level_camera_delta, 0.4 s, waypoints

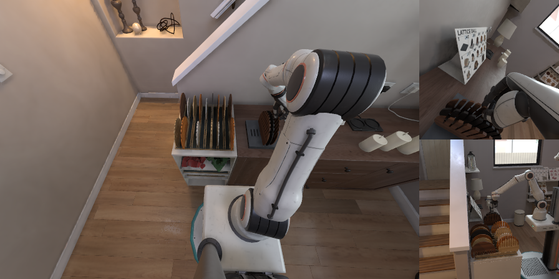R 403 614 560, 0 100 1, 100 0 -6, 0, tips 21 56 177, 33 77 178, 9 77 178, -14 60 80, -31 60 73. Base. Camera 811, 0 84 54, 100 0 0

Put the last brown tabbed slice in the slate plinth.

R497503500500500499500t501500500i500499500m500499500r500500500l501500500
